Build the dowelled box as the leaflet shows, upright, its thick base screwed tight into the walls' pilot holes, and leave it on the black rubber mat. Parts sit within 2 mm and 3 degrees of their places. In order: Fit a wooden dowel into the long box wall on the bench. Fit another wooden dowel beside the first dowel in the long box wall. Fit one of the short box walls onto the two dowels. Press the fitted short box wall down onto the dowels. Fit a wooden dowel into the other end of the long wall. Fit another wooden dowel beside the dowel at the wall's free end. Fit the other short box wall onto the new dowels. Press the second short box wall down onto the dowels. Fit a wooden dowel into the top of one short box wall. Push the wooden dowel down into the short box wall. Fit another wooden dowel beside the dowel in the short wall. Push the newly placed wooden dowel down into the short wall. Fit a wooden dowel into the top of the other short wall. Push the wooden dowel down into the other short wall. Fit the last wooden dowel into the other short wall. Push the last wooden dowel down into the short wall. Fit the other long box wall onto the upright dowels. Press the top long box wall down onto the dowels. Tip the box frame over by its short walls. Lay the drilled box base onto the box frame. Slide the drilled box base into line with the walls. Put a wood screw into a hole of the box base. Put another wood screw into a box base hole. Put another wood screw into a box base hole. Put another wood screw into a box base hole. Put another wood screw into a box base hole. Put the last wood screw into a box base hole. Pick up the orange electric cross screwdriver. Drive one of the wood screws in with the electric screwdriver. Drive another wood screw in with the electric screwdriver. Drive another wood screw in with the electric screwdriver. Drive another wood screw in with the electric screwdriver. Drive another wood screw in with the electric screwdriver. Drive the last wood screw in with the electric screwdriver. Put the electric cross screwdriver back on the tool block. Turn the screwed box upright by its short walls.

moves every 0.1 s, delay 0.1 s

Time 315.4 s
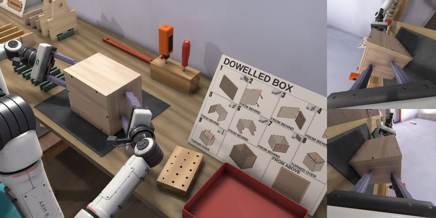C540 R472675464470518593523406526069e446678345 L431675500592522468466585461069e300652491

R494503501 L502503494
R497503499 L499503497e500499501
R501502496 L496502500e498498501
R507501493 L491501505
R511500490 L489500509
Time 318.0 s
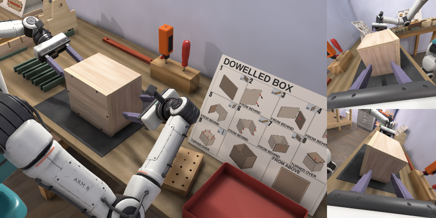C540 R478676463445550566563473573070e480663357 L428676506572540443435508424070e318638504

R500501502485500512500 L502501501486500512500
R501501502486500512500 L502501500486500512500
R500501502486500512500 L502501500486500513500
R499501502486500512500 L502502500486500513500
R499502502486500512500 L502502500486500512500
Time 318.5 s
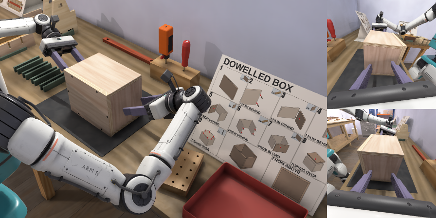C540 R478676464431552550565512575070e485659369 L429676506561539431438468428070e331636505

R499502501488500511500 L502501499488500510500
R500501501493500506500 L501501499493500506500
hold
hold
L500500501500500500500
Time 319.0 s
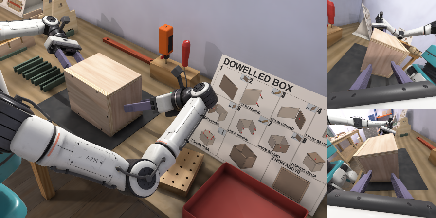C540 R478677465423549542561534572070e487656376 L430677506555534424445447435070e342636504

hold
hold
hold
R496500503 L504500496e501496501
R492500506 L508500493501501500500e503497500
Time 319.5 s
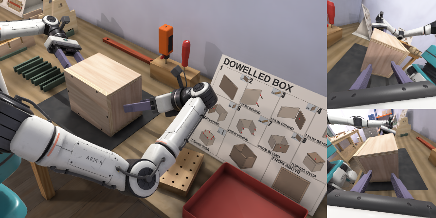C540 R478677465424549542561534572070e487656376 L430677506555534424445447436070e342636504

R491500508500501501500 L509500492e503500499
R493500507 L508501493e502501499
R494500506500500500500 L507500494
R494500505 L506499495
R493500506 L508499494
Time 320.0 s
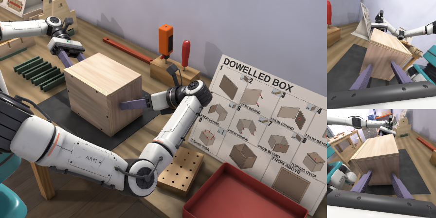C540 R475677468424549542561534571070e486657378 L433677503555535424444448435070e344635504

R492499506 L508499493
R492496506 L508496493
R492492506 L508492493
R492486506504500499500 L508486493502499497500
R492483506507500496500 L508482492505499494500
